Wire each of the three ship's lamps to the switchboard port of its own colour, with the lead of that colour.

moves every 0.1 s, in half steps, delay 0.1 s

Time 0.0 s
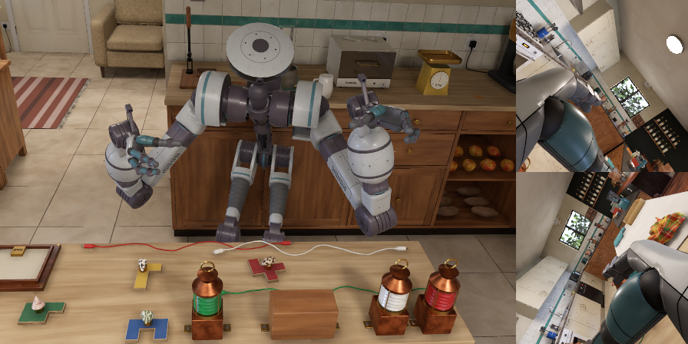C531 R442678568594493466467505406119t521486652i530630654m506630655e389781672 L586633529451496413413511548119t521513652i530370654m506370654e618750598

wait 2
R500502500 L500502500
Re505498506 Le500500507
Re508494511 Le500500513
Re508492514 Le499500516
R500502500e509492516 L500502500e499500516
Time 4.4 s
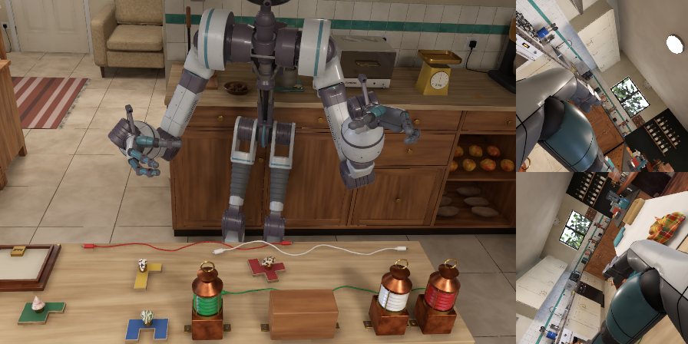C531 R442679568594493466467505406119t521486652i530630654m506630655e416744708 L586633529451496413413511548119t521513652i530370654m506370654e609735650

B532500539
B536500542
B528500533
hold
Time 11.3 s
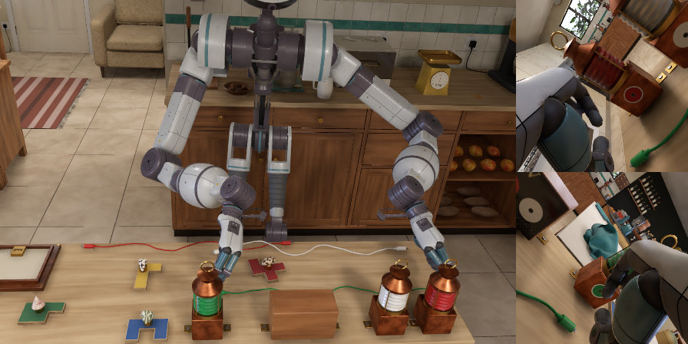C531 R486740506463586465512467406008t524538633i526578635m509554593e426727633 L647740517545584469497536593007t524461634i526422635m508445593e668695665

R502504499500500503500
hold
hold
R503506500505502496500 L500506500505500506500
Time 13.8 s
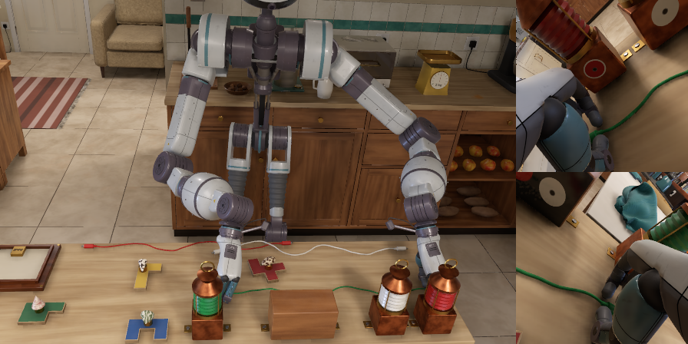C531 R491758507483598495498494400003t524543633i526577635m509554593e437729630 L644759519518598497484506599003t524459633i526424635m508445593e663698656

Rt500502500i500495500 Li500505500
Rt500502500 Lt500497500
Rt500502500i500496501 Li500504500
R499506498t500503500i500496501 Lt500497500i500504501
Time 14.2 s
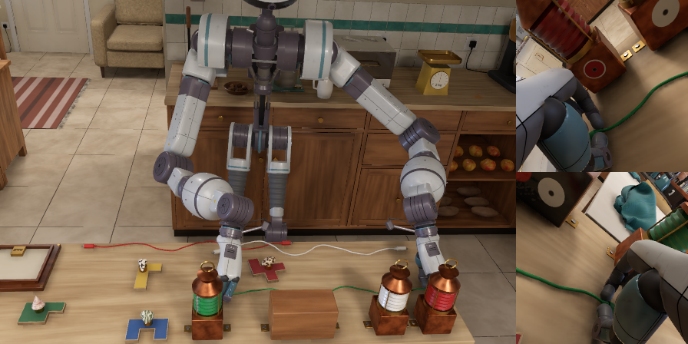C531 R491758507483598494497494400000t524546633i527572635m509554593e437729630 L644759519517598497483506598000t524455633i527429635m508445593e663698656

Rt500503500i500496501 Lt500497500i500504501
Rt500499500i500500501 Lt501501500i500499501
R500506503t501504497i501497498m500500498 L501504502t501496498i501503498m500500498
R498492501501498502500t502510494i502491495m500499496 L498490501t502490495i502509495m500501496
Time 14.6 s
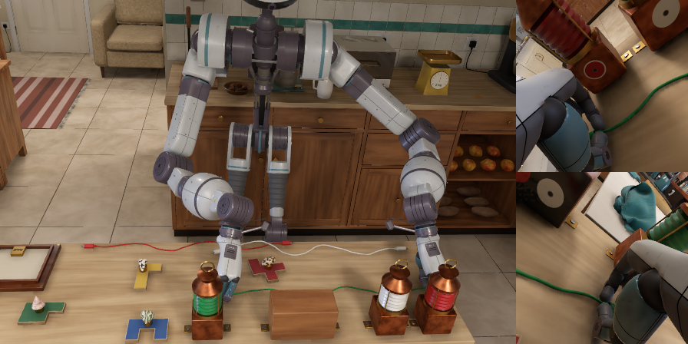C531 R491758507483598494497494400000t524546633i527570635m509554593e437729630 L644759518517598497483506598000t524454633i527430635m508445593e663698656

R497474500500494503500t502514493i502487493 L494470499502504499500t502486493i502513493
R495454496498484504500t502511495i502490495m500500496 L485440496499508498500t502489495i502510495m500500496
R493450498496476505500t501506498i501494497m500500496e463478491 L473426498498512497500t501494497i501506497m500500496
R492458496494472505500t501504499i501495498m500500496e455480494 L455426497496520495500t501496498i501505498m500500496
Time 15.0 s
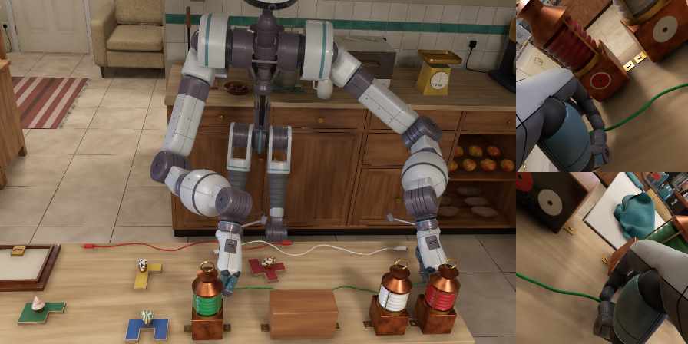C531 R491751506481598492506493400000t524549632i528568635m509554588e434728629 L641751518518598496487507599000t524452632i528432634m508446588e665696655

R489470496494468505500t501501500i500498499m500500496 L440436493495530494500m500500496
R491480494494466505500t501502499m500501497 L430456490495534494500m500500496
R491478494494466505500i501497499m500501500 L429468489494536492500t501493497i501506497m500500496
R491480494494466505500m500500502 L427478490494536492500t501492496i501508496m500500496e498492484
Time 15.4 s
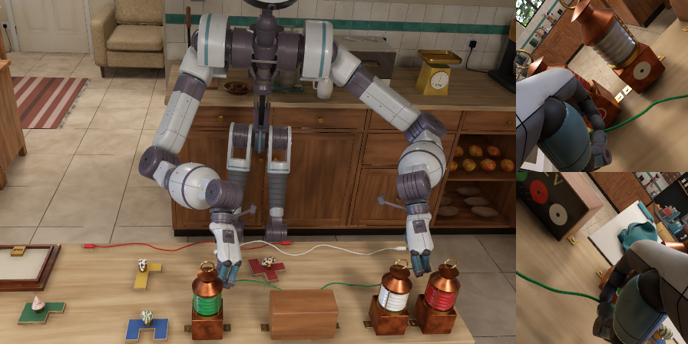C531 R489745505480596482529489405000t524548633i527569635m509554583e425724628 L629739516521597488509510599000t524452633i528432635m508446583e666692653

R491480494494466505500m500500503 L428480492494534495500t501493497i501506497e498492484
R489482496494466505500 L428482492494536495500t501492496i501508496m500499498
R488482494494466505500i500497498m500500502 L427482490494536495500t502491495i502509495m500498498
R488480494494466505500 L429484489492536493500t502489495i502510495
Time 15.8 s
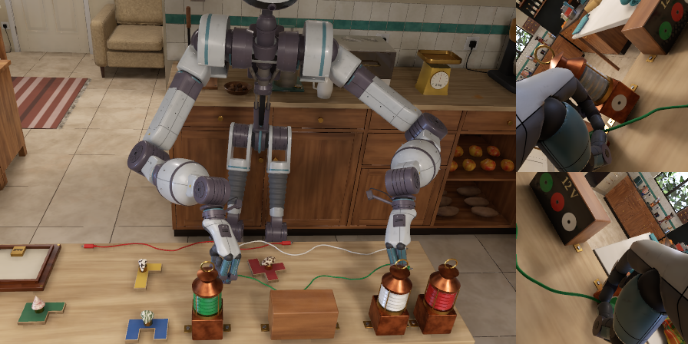C531 R487740504481594472553486416000t524548633i528569635m509554586e415719628 L613734513522595477536513592000t524452632i528432635m508445579e665690650

R488480494494466505500 L430484490492536493500t502488494i502511494
R489482496494466505500 L428486492495534494500t501491496i501509495m500500501
R490480493494466505500t501504499i501496498 L430484490495534494500t501494498i501506497m500501502
R488482494495466504500 L429486489492536493500t501497499i501504498m500501504
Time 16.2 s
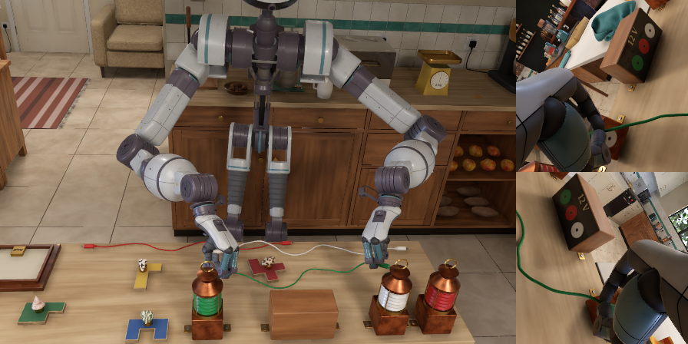C531 R485736502484591463573485433000t524548633i527569635m509554587e407713627 L597730511520592467559515579000t524452632i527432635m508444579e663690645

R488482494495464504500t501505498i501495497m500500499 L430490490492536493500t501498499i501503499m500501505
R488480494494464505500t501506497i501494497m500500498 L430490490495536494500t501497499m500501505
R488480494494466505500t501505498 L432490489495536494500
R488482494494466505500t500502499i500497498 L430492490494534495500m500500503
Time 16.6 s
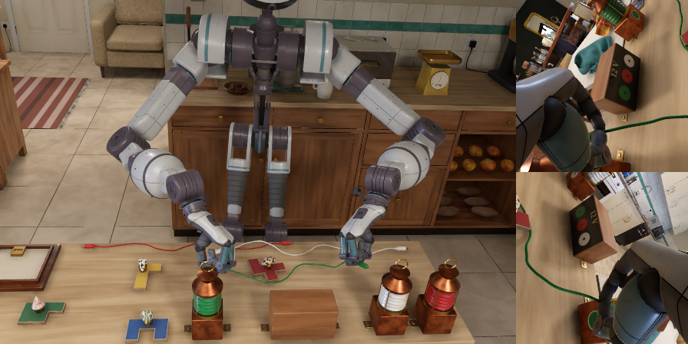C531 R483731501491589455588486455000t524549633i528569635m509554586e399705626 L582728508516589458579514559000t524452633i528432636m508446584e659690638

R488482494494466505500m500500501 L430494490494534495500
R490480493494466505500 L430494490495536494500m500500502
R490482493495466506500 L432494489494536492500
R490482493496470505500 L437494490495532494500
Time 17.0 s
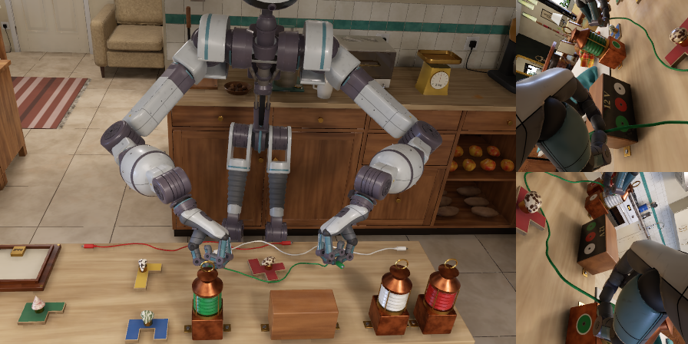C531 R481727499499586449597488479000t524548633i527569635m509554586e396699624 L567726505508587451593512536000t524452633i528432636m508446587e654690630

R491486494495474504500 L446496491496528495500
R492488496497480502500t501503499m500500501e498484491 L460496493495520496500
R496492498498486501500e497486492 L472498496496514498500
R499494498498494501500m499500500e499492496 L486498498
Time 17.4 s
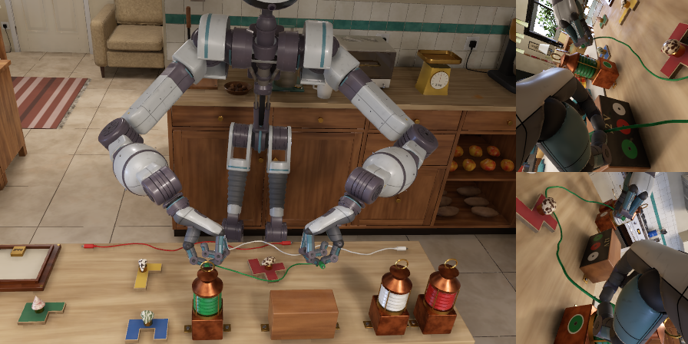C531 R479724498506584447600491497000t524548633i527569635m509554587e395695621 L556725503502585447598509518000t524452633i528432636m508446587e648690623

Rm500500499
Rm500500498 Lm500500499
Lm500500498
hold
hold
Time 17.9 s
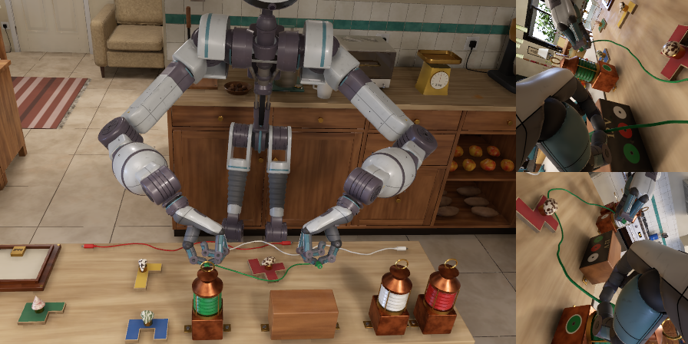C531 R479724498507584447600491498000t524548633i527569635m509554585e395694621 L555725503501585447598509516000t524452633i528432636m508446586e647690622

R500512500507498500500 L500512500507502500500
R500526500514498499500 L500526500514502502500
R499542498523498500500 L500540497522502503500
R499552498528498501500 L500552497528502504500
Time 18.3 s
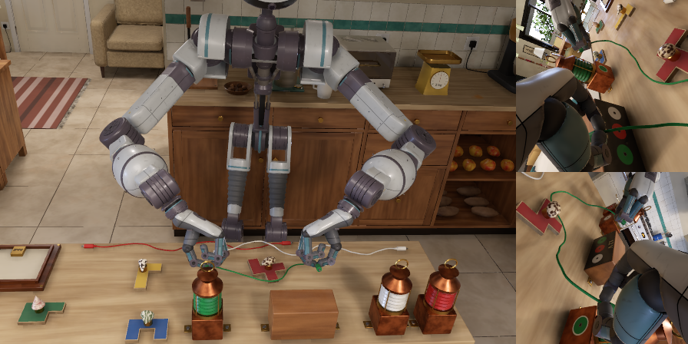C531 R479727498507588453600491499000t524548633i527569635m509554585e396694619 L555729503500588453598509516000t524452633i528432636m508446585e646690621

R500558497533496500500 L499558498534504505500
R500562497536496501500 L502564499535504503500
R500558497534498499500 L500558497534502505500e461504469
R500552497530498500500 L500552497528502504500
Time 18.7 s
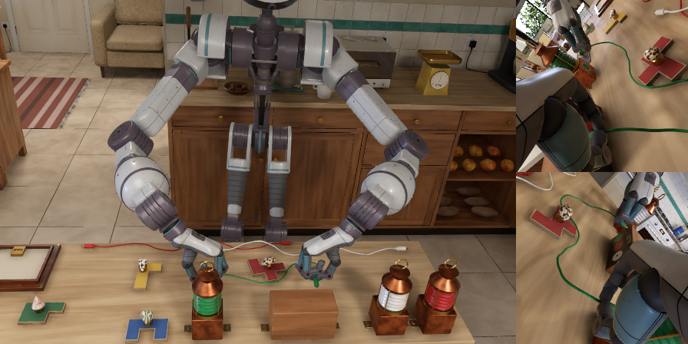C531 R479741499508597476600491499000t524548633i527569635m509554585e405694612 L554742504495597475598509515000t524452633i528432636m508446585e639692615

R501540492520498500500 L501542494518502501500
R504530489510500500500m500500501 L500532490510502500500
R501518494504500502500 L501516492
R500506497
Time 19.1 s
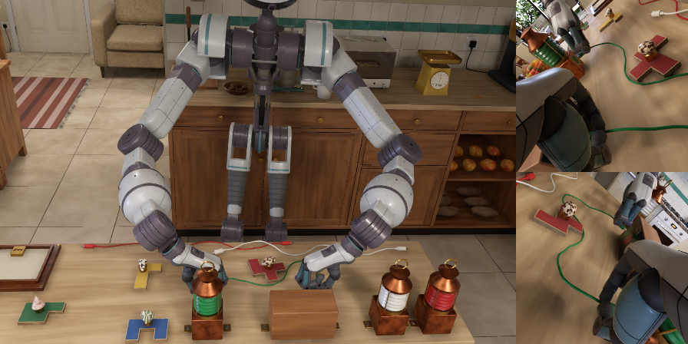C531 R479749497509599489600491499000t524548633i527569635m509554585e415693606 L555750503493599488599508515000t524452633i528432636m508446585e631694610

Rm500500499 L500498500500498500500
hold
L500500500500500500500
hold
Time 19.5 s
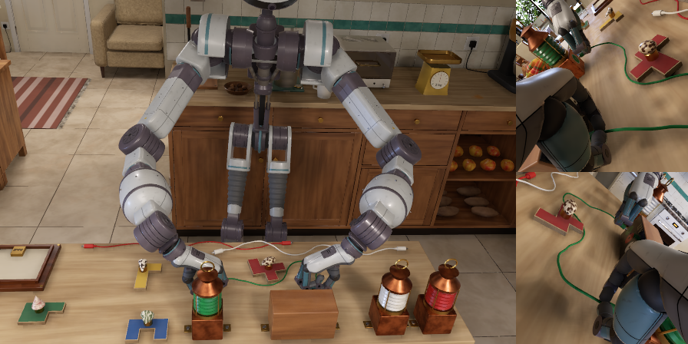C531 R479749497508599489600491499000t524548633i527569635m509554585e416693605 L554750503493599488598508516000t524452633i528432636m508446585e631694610

L503498498
R500498497 L506498498
R501498494 L506498495
R501498492 L502500493
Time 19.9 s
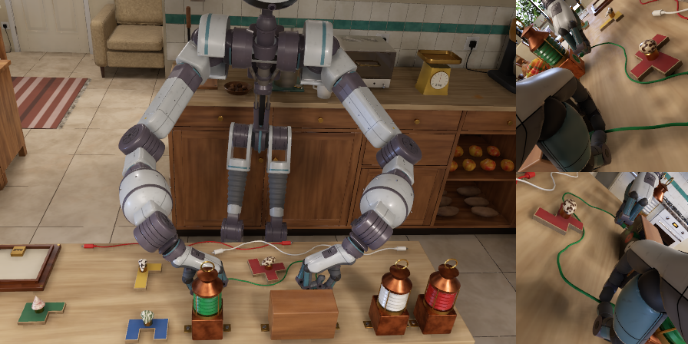C531 R479749497508599489600491499000t524548633i527569635m509554585e416693605 L555750502493599488598508515000t524452633i528432636m508446585e631694610

R502500493 L501502492
R501500494 L500502493
R500500493 L500500493
R501500492 L500498493
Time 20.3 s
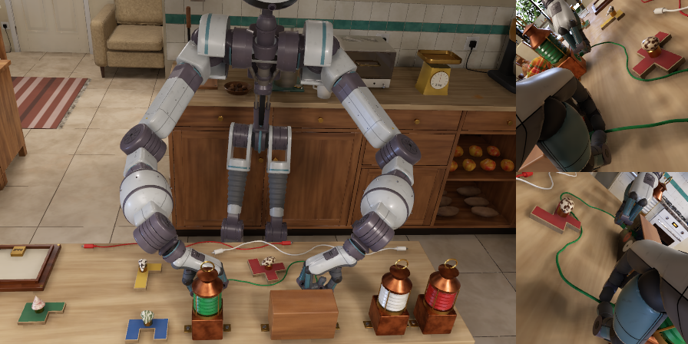C531 R479749495508599489600491499000t524548633i527569635m509554585e417692604 L556750501493599488598508515000t524452633i528432636m508446585e630693609

R501500492 L500498490
R500500490 L500500490
R499500488t500504498i501496498m500501499 L502502489t500496498i500504498
R500500490t500505498i501495498m500501498 L502502489t500495498i500505497m500500499
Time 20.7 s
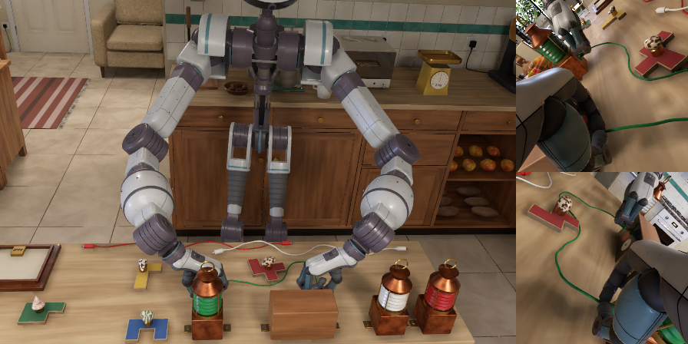C531 R480749494508599489600491499000t525548633i527569635m509554585e419691603 L555750499493599488598508515000t525452633i528432636m508446585e628693608

R501500492
Rt500506497i501494497 L501500492t500494498i501506497
Lt500494497
Rt500507497i501493496 Lt500493497i501507496
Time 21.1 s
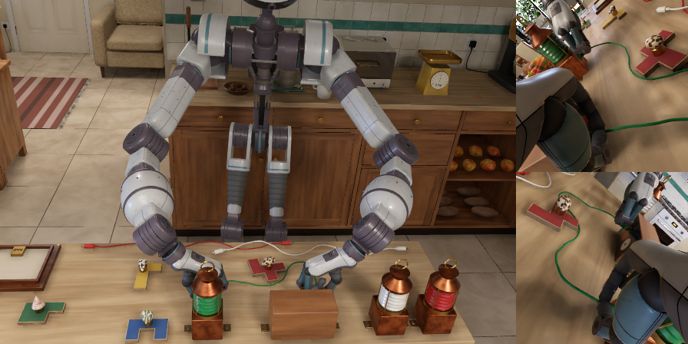C531 R480749493508599489600491499000t525548633i528568636m509555583e420691602 L555750499493599488598508515000t525452633i527432636m508446585e628693608

hold
R502500489497500500500t500508496 L502500489497500500500t501492496i502508495m500500499
R502498486496500501500i502492495 L499500486494500499500
R504498485494500499500 L498502484494502499500
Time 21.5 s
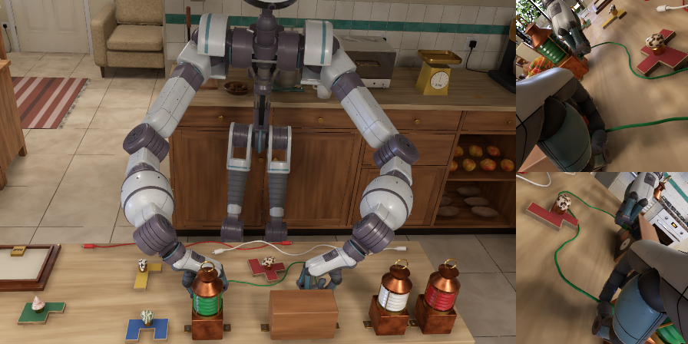C531 R480749493508599487600491499000t525548633i527568635m509555583e420691602 L555750498494599486599508515000t525452633i528432636m508446584e628693607

R504498485494500499500t501510496i502491495m500500499 L498502484496502501500t500490496i501509495m500499499
R502500483 L500500483497500500500
R503500480t500511495i501490494m500500499 L500500480t499489495i501510494m500499498
hold
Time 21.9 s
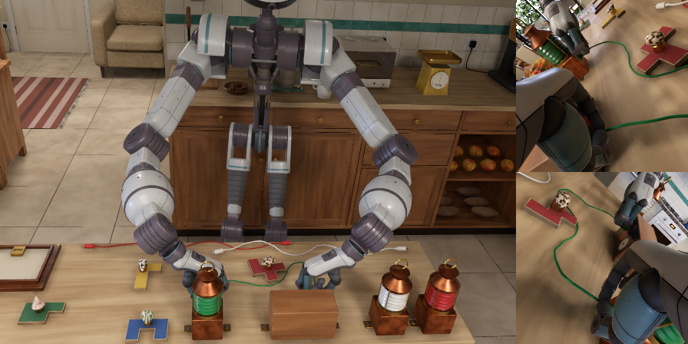C531 R480748492508598485600492500000t527549633i528569636m509555582e420691602 L555750498494599484599508514000t526452633i527432636m508445583e627694607

Rt499512494i501488493m500500498 L502500479t500488494i502511493m500500498
hold
hold
R500500490t501513493i503487492m500500499 L502500489t500486493i502512492m500500499
R500500500 L499500498
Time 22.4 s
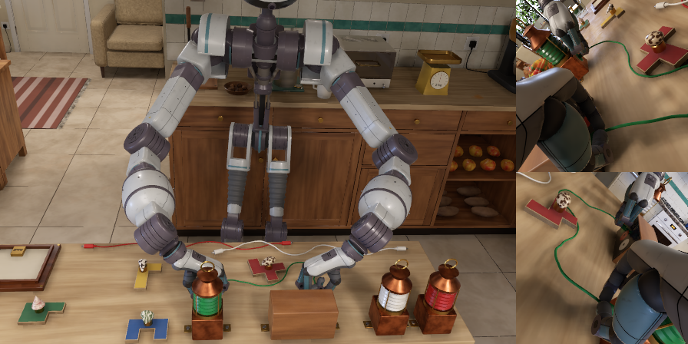C531 R480748492508598485600492500000t526548633i527568636m509555580e421691602 L555750498494599484599508513000t526452633i527432636m509445581e627694607

R500502503 L500502503
R502502506 L500500503i503513492m500499498
R502500506
hold
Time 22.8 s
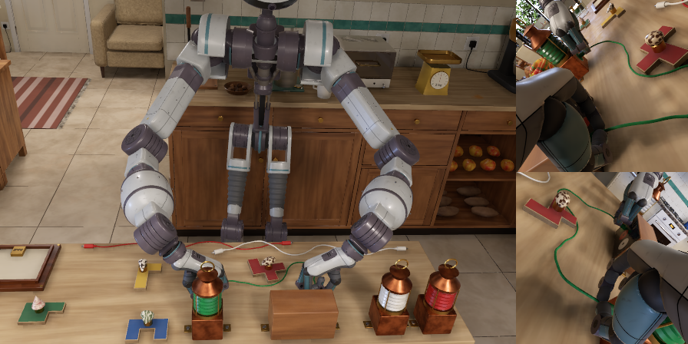C531 R480748492508598485600491499000t526548633i531567635m509555580e419692603 L555750498494598484599508514000t525452633i527432636m509444579e628694608

R501500504500498500500
hold
hold
R501498502t500513493m500501499 L500498500
Rt500508495i498492495m500500502 L499498498t501492496i502508495m500501503
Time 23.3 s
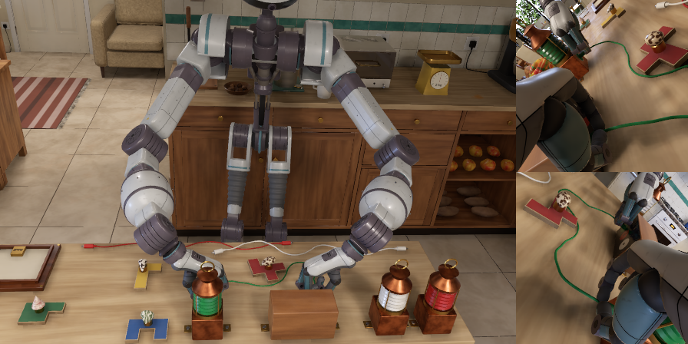C531 R480749492508598485600491500000t526549633i531567635m509555580e419692603 L555750498494599484599508514000t525452633i528433635m509444578e628694608

R501498502t499499498i497501498m500499508 Lt500501498i500498498m500501507
R501496502t499492500i497508500m500499509e493494500 L500496500t499507500i499492499m500502510
R498486504t499491501i498510501m500500508 L500482507t499508500i498490500m500499509
R496472511t499492501i497508501m500500507 L504464515t499508501m500500507e526484508
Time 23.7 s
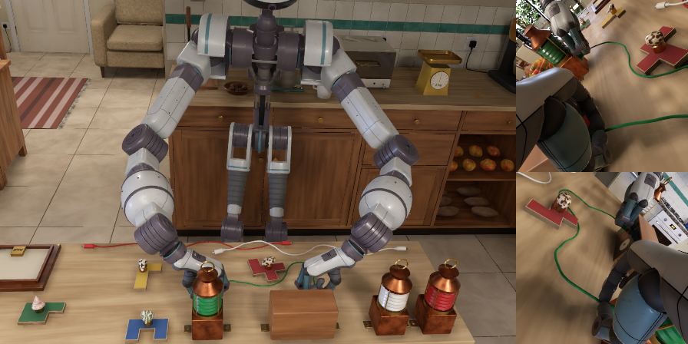C531 R480748493509598485600491500000t525546632i528570634m509554586e419691603 L554750498494599484599508514000t525454632i528430634m509445585e628694608

R496458518t500497500i499503500 L511446527498496501500t499504501i499497501m500500503e544478519
R497448525500504500500 L520436540497492500500t500501500m500500502
R495446536497512500500 L542450549494482499500t500499500i500501500m500500501
R497458550493518498500 L558476554493472500500
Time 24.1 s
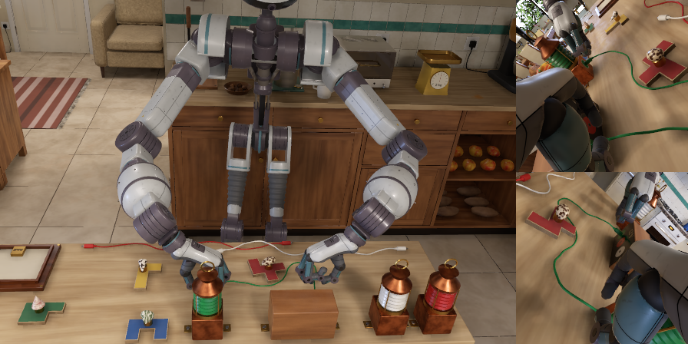C531 R479740496508598484600492499006t524539633i526577635m509554593e412690606 L557740503495598482598508517007t524461633i526422635m509445592e637690612

R500478553492524499500 L565492556492466499500
R505490549490526497500 L564494552490466500500
R505498546490528497500 L565498549490466500500
R503502548492528499500 L565502549492466499500
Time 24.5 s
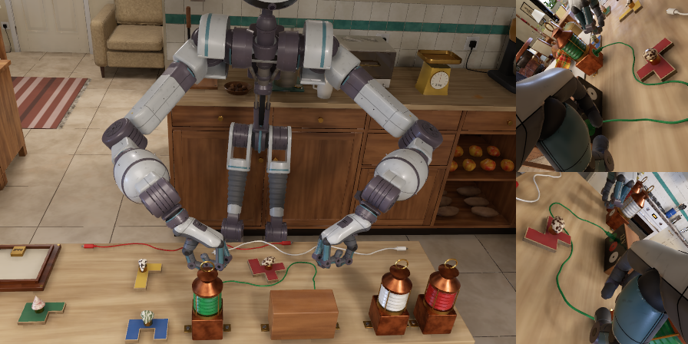C531 R479734506505597477598491483006t524539633i527577635m509554593e398694618 L570736515501597475592509539005t524460633i526423635m509445592e655687629

R505498546490526497500e453510553 L563500550490466497500
R505500546490526497500 L563500550490466497500
R503500548490528497500 L563500550492466499500
R506500548492528499500 L565502549492466499500
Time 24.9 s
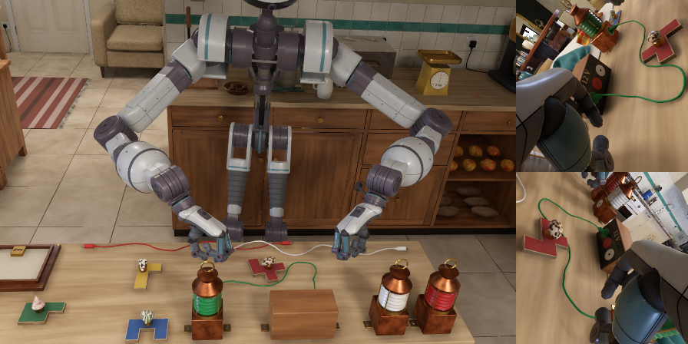C531 R480734516501595470592488464006t524539633i527577635m509554593e388697629 L584736525510595470579511560005t524460633i526423635m509445592e668682646

R505500546490526500500 L565500549489466498500
R507500545490526500500 L565500549490464497500
R505502546490528500500 L565502549490464497500
R505502546490528500500 L565500549490464497500e528468557
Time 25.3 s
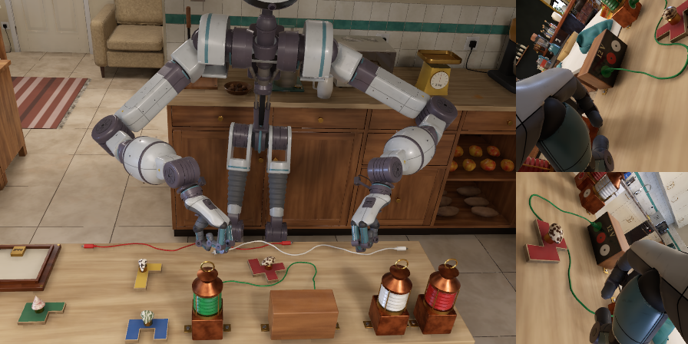C531 R481734526495593464583484447006t524539633i527577635m509554593e383702640 L598736536519592466561516578005t524460633i526423635m509445592e676677662

R505502546490528500500 L565500549490466497500
R507502545490528500500 L563500547490466497500
R507506545490528500500 L563506547490464497500
R505514546490528500500 L565510546490464497500
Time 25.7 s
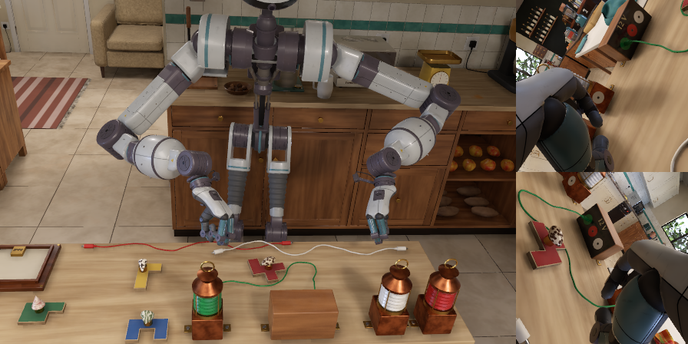C531 R481734536488590459570478432006t524539633i527577635m509554593e385711650 L612735546529589466540522589005t524460633i526423635m509445592e682670674

R507522545490528500500 L565518546492464496500
R505528544491526502500 L563526547492464496500
R503530538493524500500 L560534543492466496500
R506530531494520502500e528536537 L552534536493472498500
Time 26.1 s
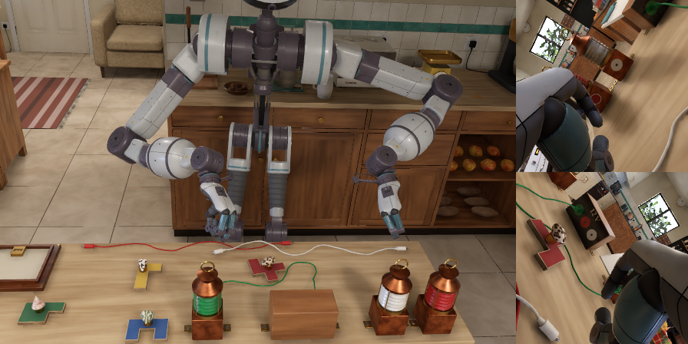C531 R482738546481588456554472421006t524539633i527577635m509554593e391723661 L626738557538587468516528595005t524460633i526423635m509445592e684663681

R504528522497514502500 L540532530496478498500
R504520515497510502500 L527524519498484497500e498508504
R502512509 L514516509
hold
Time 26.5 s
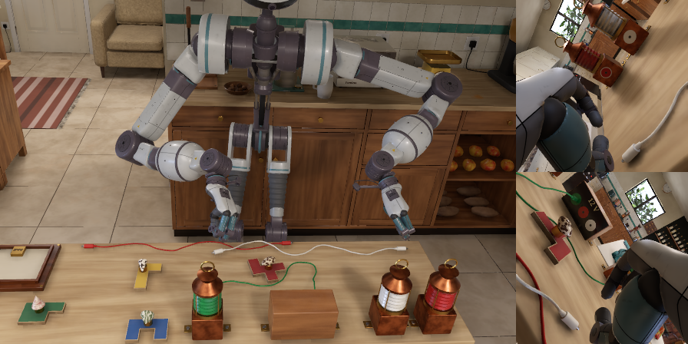C531 R482743551475586455545469416006t524539633i527577635m509554593e395729667 L635744563544585471501532595005t524460633i526423635m509445592e685663683

L501500502500498500500
R500502500
L500500500
hold
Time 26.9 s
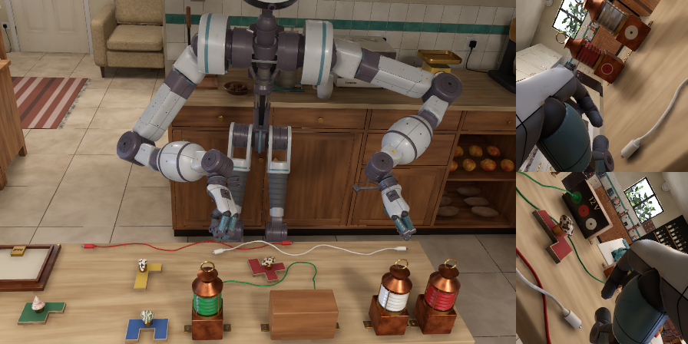C531 R483743551475586455545469416006t524539633i527577635m509554593e396729667 L636745564545585471500532595005t524460633i526423635m509445592e685663683

R503504500505502496500 L499504498505498504500
R504508502511504494500 L497508500509498508500
R508510504517506492500 L494510499512496516500
R511512504523508490500 L493512498516494521500
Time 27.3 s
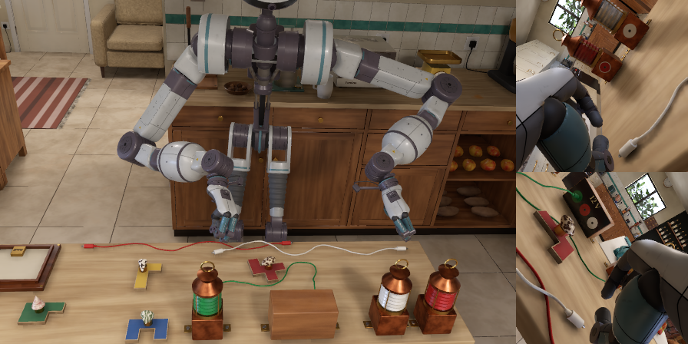C531 R483744552476588459543471414006t524539633i527577635m509554593e397729667 L635746564543587474498529596005t524460633i526423635m509445592e685664683

R511512504527508489500 L493514498518494521500
R510514503527508489500 L492516499518494521500
R510516503524508489500 L492514499518494524500
R511518504523508490500 L492518499517494522500
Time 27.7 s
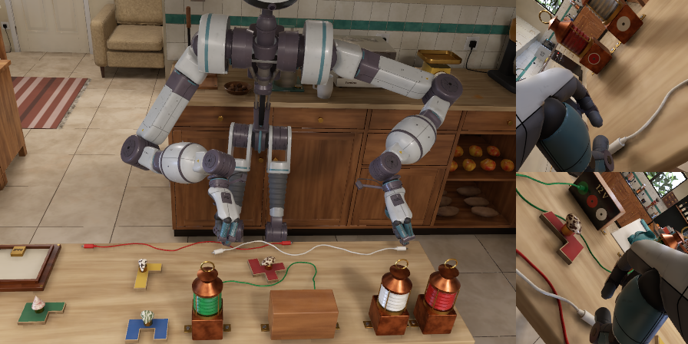C531 R485747553481595477536485408006t524539633i527577635m509554593e401731662 L633749564530595487490516598005t524460633i526423635m509445592e684664681

R507528502517506492500 L494526499512496516500
R503538500 L496538501507496510500
R501536502 L498536501
R501524502500500500500 L500526500
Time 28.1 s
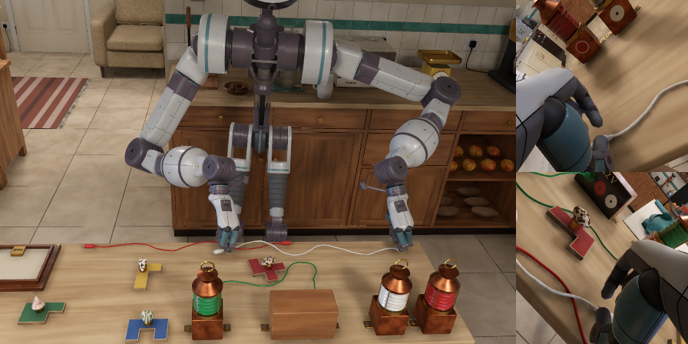C531 R487754554485598489532494405006t524539633i527577635m509554593e405732661 L631755564518598498485505599005t524460633i526423635m509445592e683667681

R500518500 L500518500
R500516500 L500514500
hold
hold
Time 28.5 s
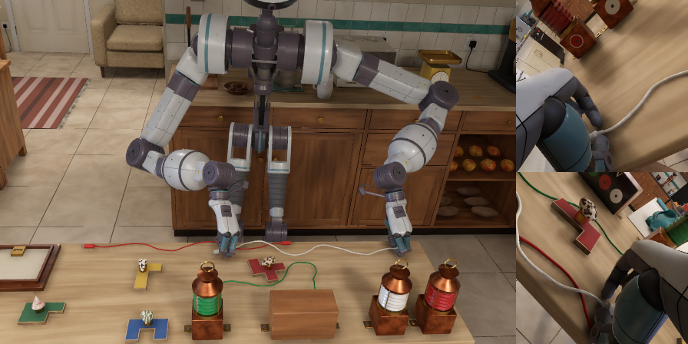C531 R487758554485598489532494405006t524539633i527577635m509554593e405733662 L631759564518598498484505599005t524460633i526424635m509445592e682671681

hold
R500506500t500503501i500499501 L498504501i500501501
R497508500t500506501i500496501 L498506501502498499500t500496501i500504501
Lt500496500
Ri500496500 Lt500496500i500505500
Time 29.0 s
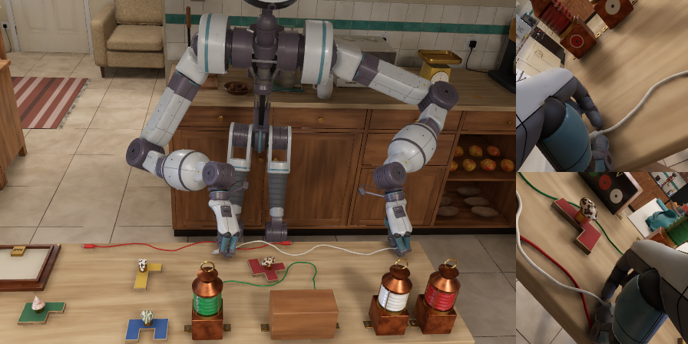C531 R487758554486598489532494405003t524542633i527576635m509554593e405733662 L631759564518598498484505599004t524459633i526424635m509445592e682671681

Rt500502500i501496501 Lt500497500i500505500
Rt500502500 Lt500497500
Ri500496501 L498506501500500500500t500497500i500504501
R500508500t500503500i500496501 Lt500497500i500504501
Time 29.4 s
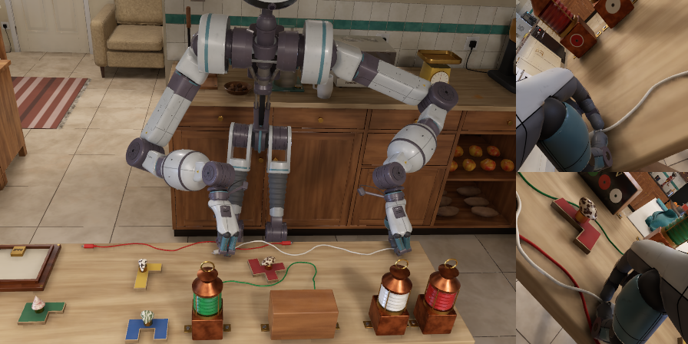C531 R487758554486598489532494405000t524546633i528571635m509554593e405733662 L631759564518598498483505598000t524455633i527430634m509445592e682672681

Rt500499500i500501501 Lt500499499i500501500
Rt501504498i501496499m500500498 L501504502t501492496i501507497m500500497
R501496502t501510495i501491496m500499496e495494494 L500490500t502487493i502512494m500501496
R503480500t502513493i502488494 L498470497500504500500t502487493i502512494
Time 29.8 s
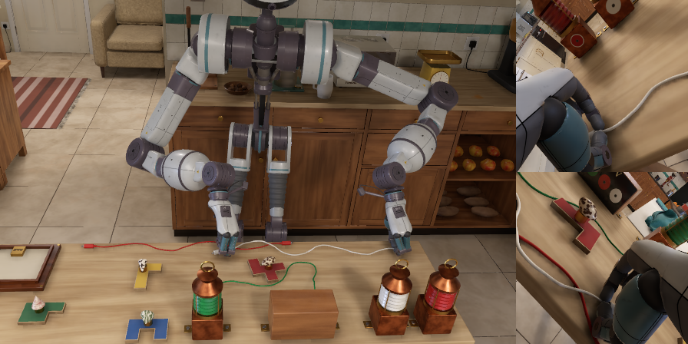C531 R487758554486598489532494405000t524547633i528570634m509554593e405733662 L631759564518598498483505598000t524453633i527431634m509445592e682671681

R509458498498496501500t501511495i502490495m500500496 L494442489499510498500t502489495m500500496
R517444500498492501500t501507497i501494497m500500496 L491426484498514497500t501493497i501507497m500500496
R530434500497488502500t501503499i501497499m500500496 L484424472496522495500t501497499i501503499m500500496
R543432497495484504500t500502499i500498499m500500496 L478434461495530494500m500500496
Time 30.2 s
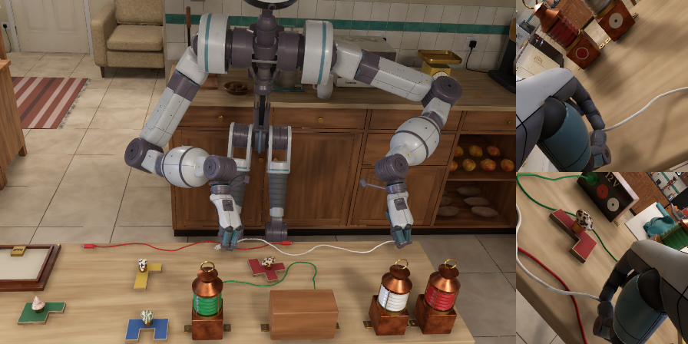C531 R489751554485598488534494406000t524549632i528568635m509554587e405732659 L630749562519598496490506599000t524452632i528433635m509446586e684664680

R560442497495478504500t501502499 L477454457494534492500
R572454496494474505500m500501499 L477470457492534493500m500499500
R579466498494472505500 L477480457492534493500m500500502
R580470497491470504500 L476480458492536493500m500500503
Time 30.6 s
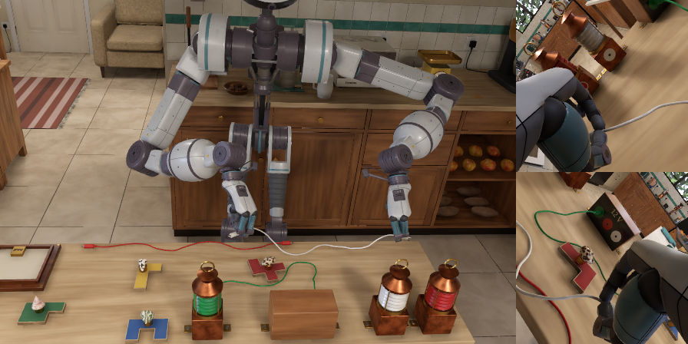C531 R501738554485597481549491413000t524548633i527569635m509554584e410730649 L625738553523597487514510599000t524452633i528432636m509445583e684663677

R575476493491470504500e523486455 L475480457492536493500m500500503
R568478486492470503500m500500501 L477480457492534493500
R557480477492470503500m500500502 L476484458494534495500m500500502
R550482467492470503500 L476484455494536495500
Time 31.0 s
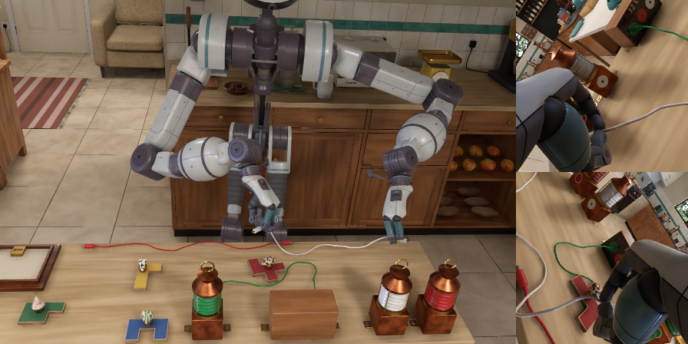C531 R517732552486595472567488427000t524548633i527569635m509555584e416727639 L620733544523594476540513591000t524453633i528432636m509445586e683666673

R540486460492472503500m500500502 L477486457492536493500
R531486451492470503500 L477486457492534493500
R522490446492470503500 L477488457492534493500
R516490438491470502500m500500501 L477490457494536492500
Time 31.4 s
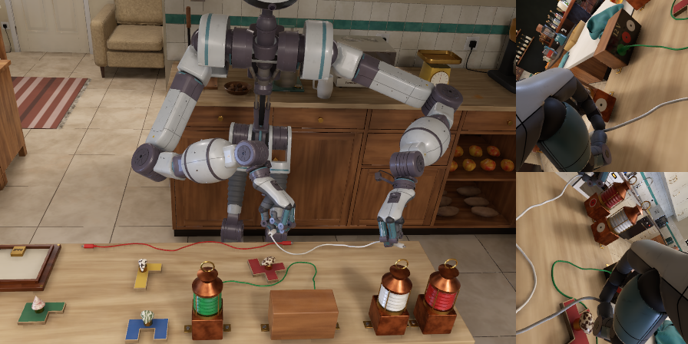C531 R527728543489592463582488444000t524548633i527569635m509555586e418721629 L615730534521592466562515577000t524453633i528432636m509445587e680669667

R509492433491470502500 L477492457494536492500
R504492429492472503500 L476492455492534493500
R500494424492472503500 L479494456492534493500
R498494421491470504500 L479496456494536492500
